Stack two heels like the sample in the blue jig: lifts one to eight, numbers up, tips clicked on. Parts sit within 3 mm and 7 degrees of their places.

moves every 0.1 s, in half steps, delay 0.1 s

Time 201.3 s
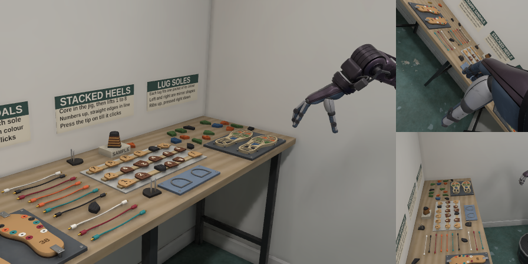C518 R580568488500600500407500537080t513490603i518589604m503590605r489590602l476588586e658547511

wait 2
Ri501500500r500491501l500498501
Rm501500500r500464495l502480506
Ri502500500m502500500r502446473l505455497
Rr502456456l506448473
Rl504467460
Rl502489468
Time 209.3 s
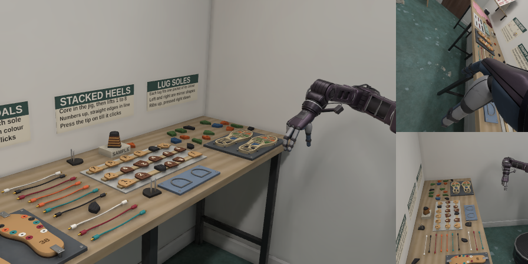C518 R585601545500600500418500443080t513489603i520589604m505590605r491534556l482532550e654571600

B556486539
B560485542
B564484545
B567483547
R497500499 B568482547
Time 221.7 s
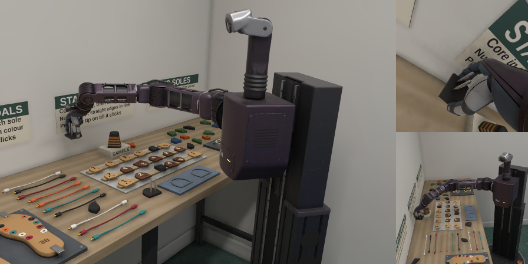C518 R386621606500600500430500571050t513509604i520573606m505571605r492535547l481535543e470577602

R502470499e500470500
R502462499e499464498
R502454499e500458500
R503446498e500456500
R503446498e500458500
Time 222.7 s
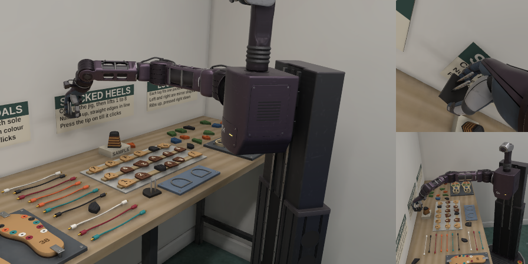C518 R386599606500600500430500571050t513509604i520573606m505571605r492535547l481535543e470556602

R503466498e500470500
R503466498e500468500
R503464498e500464500
R502458499e500460500
R502458499t499512499i500494500r500501500e500462500
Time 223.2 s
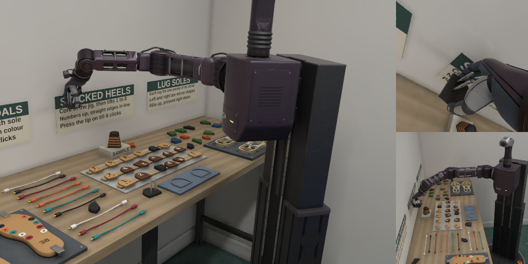C518 R386590606500600500430500571050t513509604i520573606m505571605r492535547l481535543e470547602

R503464498e500468500
R503468498e500470500
R503464498e500466500
R503460498e500462500
R502456499t502512499e500458500
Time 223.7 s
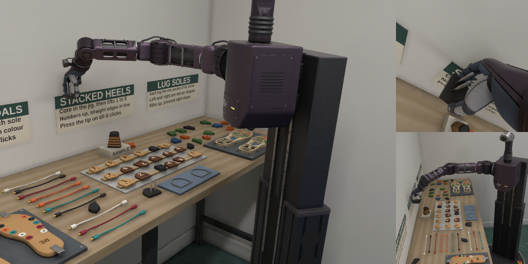C518 R386580606500600500430500571050t512509604i520573606m505571605r492536547l482535543e470538602

R502458499e499460498
R502456496e500460500
R503460498e500462500
R503460498e500462500
R503464498e500460500
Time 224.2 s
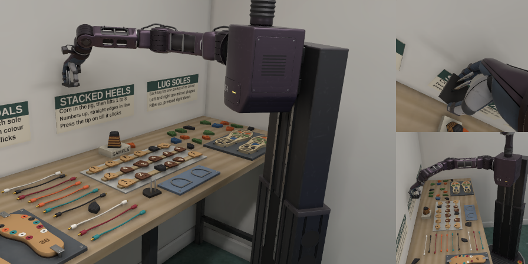C518 R386569606500600500430500571050t513509605i520573606m505571605r492536547l482535543e470527602

R503472498e500466500
R502484499e500480500
hold
hold
hold
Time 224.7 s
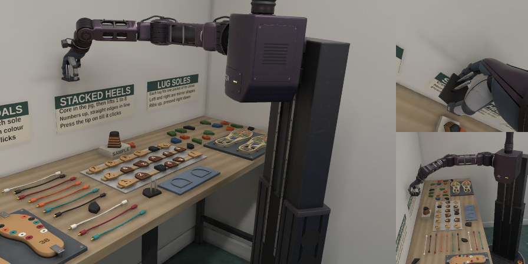C518 R386565606500600500430500571050t513509605i520573606m505571605r492536547l482535543e470520602

hold
hold
B498501491
B494502475
R506496499 B490503459
B487503451
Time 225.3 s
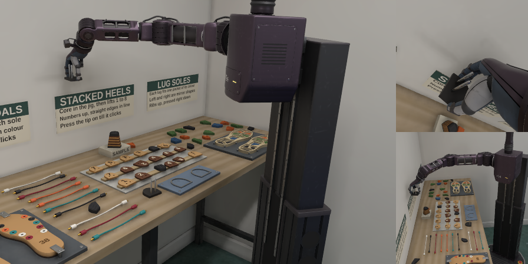C518 R389565611501600500432500573050t513509605i520573606m505571605r492536547l482535543e474520605

B488503453
B491502466
hold
hold
hold
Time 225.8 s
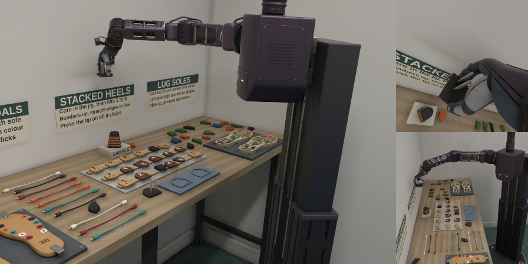C518 R411564633500600500443500582050t513509605i520573606m505571605r492536547l482535543e492520615

hold
hold
hold
hold
hold
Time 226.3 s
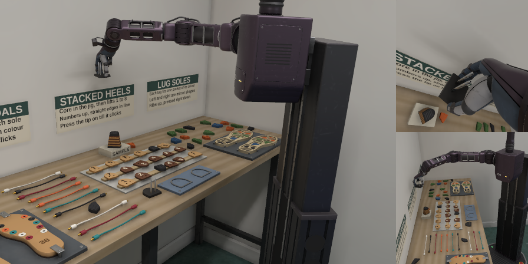C518 R409565632500600500442500582050t513509605i520573606m505571605r492536547l482535543e491520615

R502500496
R507506489500496500500
R517512478500492500500
R531526462501484502500
R544540445500478500500
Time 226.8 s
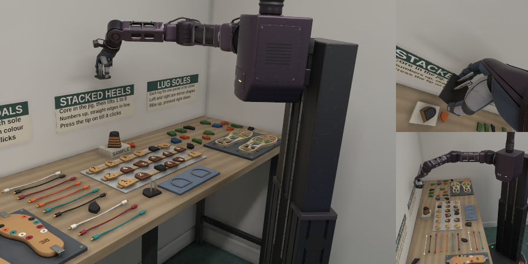C518 R410566630500600500440500580050t513509605i520573606m505571605r492536547l482535543e493521616

R551548434500472500500
R553554425500470500500
R554556424499470498500
R554556424499468498500
R554556424498468501500
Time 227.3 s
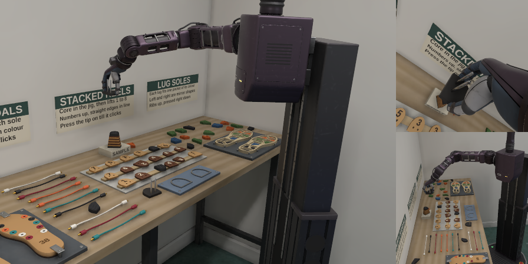C518 R423580613500600501422499563050t513509605i520573606m505571605r492536547l482535543e504524623

R556558423498468501500
R556558423499468498500
R554556427499468498500
R558556434499466498500
R562554441500462500500
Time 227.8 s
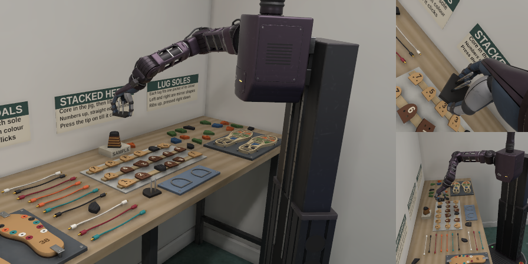C518 R437595594500600500407500537050t513509605i520573606m505571605r492536547l482535543e509528625

R567552452500456500500
R569548463500452500500
R570546469499452498500
R572546468499450498500
R570548469500450500500
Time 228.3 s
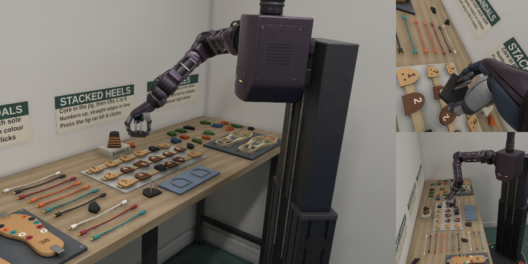C518 R455609582500600500400500498050t513509605i520573606m505571605r492536547l482535543e515530627

R570548469500452500500
R568546470500452500500e508506502
R570548469499452498500e503508501
R568548470499452498500e495514496
R570548469500452500500
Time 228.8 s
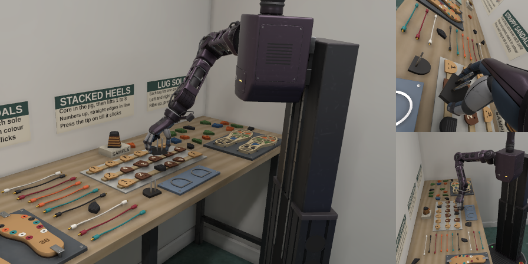C518 R476624573500600500414500449050t513509605i520573606m505571605r492536547l482535543e517533627

R567544471500452500500
R563542473500456500500
R549532480500466500500
R530520484500478500500
R514508492
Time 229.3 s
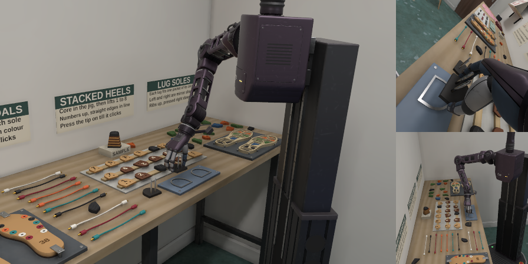C518 R491634566500600500439500421050t513509605i520573606m505571605r492536547l482535543e517539626

hold
R499500498499500498500
hold
hold
hold
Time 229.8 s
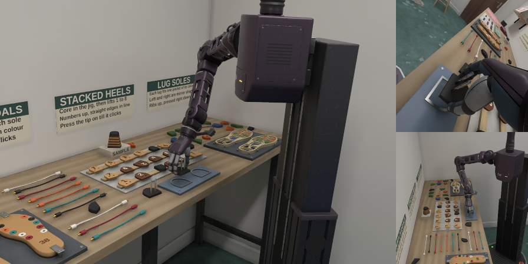C518 R492635566500600500441500419050t513509605i520573606m505571605r492536547l482535543e516539625

hold
hold
R498500497
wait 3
R503514493497500495500
R506530491493500488500
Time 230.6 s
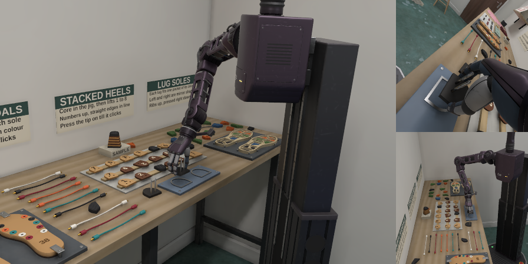C518 R492636565501600498441500419050t513509605i520573606m505571605r492536547l482535543e516540625

R503536493492500486500
R499532498493500488500
R498522501496500493500
R499514498
R499506498
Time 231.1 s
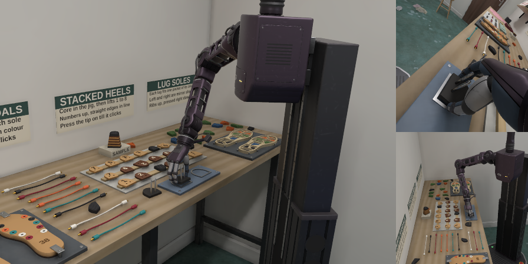C518 R493643565510599493441500419050t513509605i520573606m505571605r492536547l482535543e515546623

R499502498
R497500499
R496500500501500502500
R497500499502500503500
R499500498503500505500
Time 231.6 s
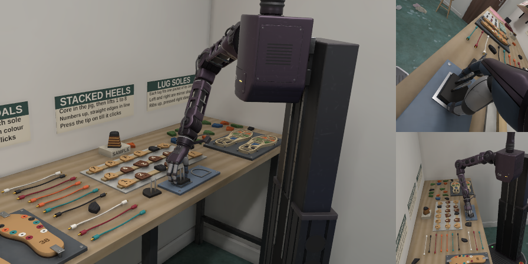C518 R492644565509599493441500419050t513509605i520573606m505571605r492536547l482535543e516547623

R501500497
hold
hold
Rt500507500i499497500m500497500
Rt500501500i500500501m500500501
Rt500498500i500502500m500502500
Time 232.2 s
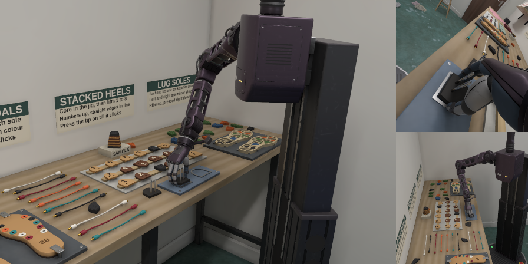C518 R492644565507600494441500419050t513509605i520573606m505571605r492536547l482535543e516547623

Rt500496500i500504500m500505500
Rt500488500i500510500m500511500r500500501l500500501
Ri500509500m500510500r500499504l500500503
Rt499493500i500504499m500506500r500499503l500499503
Rr500498505l501498505
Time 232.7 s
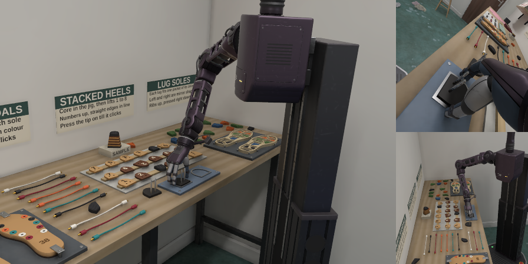C518 R492644565507600495441500419071t513498605i520583606m505581605r492536548l481535544e516547623

Rr500500503l501498503
Rr499501503l500499502
R499492498501500502500r500500502l500500501
R501480497502500503500l500500501
R501460497506500506500
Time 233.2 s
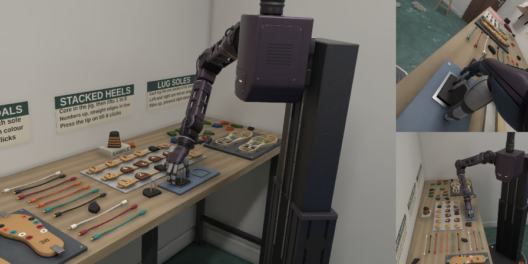C518 R492644565507600495441500419073t513497605i520582605m505582605r491535554l482533548e516546623

R500436496507500507500r500499501l500500501
R501434497504500507500
R503450498503500505500
R502472499503500505500
R501488497
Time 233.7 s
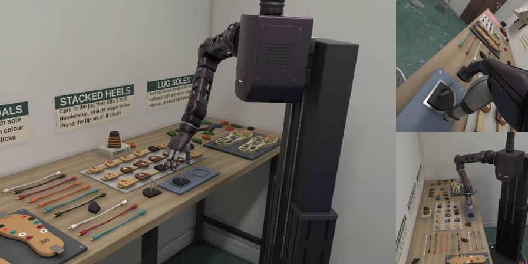C518 R492630565501600499441500419073t513497605i520582605m505582605r492534555l482533550e517536626

hold
hold
R494498494503492498500
R488496488510484496500
R479494480520472495500
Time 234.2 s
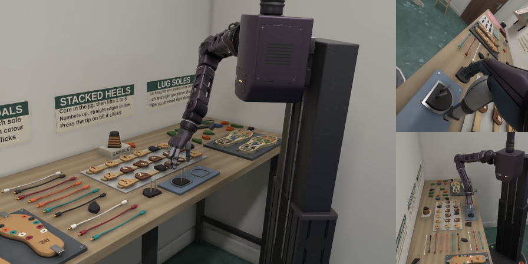C518 R492629565500600502444501417073t513497605i520582605m505582605r492534555l482533550e515535626

R473492475532458495500e414482466
R464490468540442497500e395482447
R460490461541428498500e391484433
R459496460525420499500e403482430
R458504462502418496500e423478435
